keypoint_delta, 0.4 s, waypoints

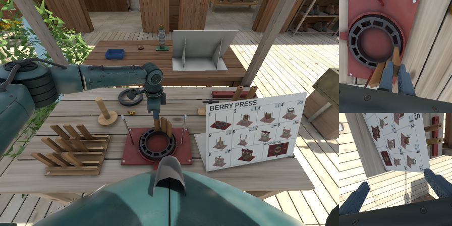R 459 234 230, -1 94 35, -7 -35 93, 110. L -59 473 406, 0 100 0, -1 0 100, 11. Base. Head 0 49. Camera 627, 0 75 66, 100 0 0

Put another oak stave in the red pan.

R500500500 L500517499500500490500500512 B500500500
